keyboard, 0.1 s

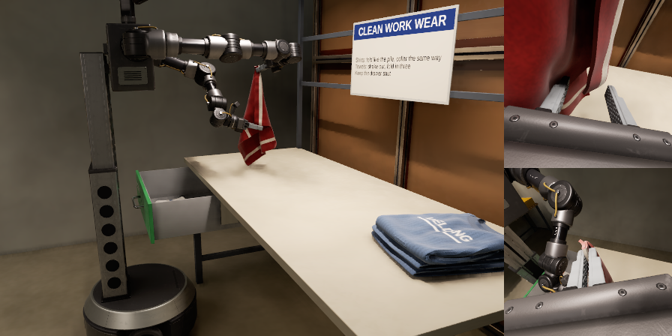R 35 16 2033, -74 34 58, 61 -1 79, 5. L 27 295 2002, 93 27 25, 26 0 -97, 56. Base. Camera 1340, 0 24 97, 100 1 0

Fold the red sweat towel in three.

R> x5 L> a1 r6 w1
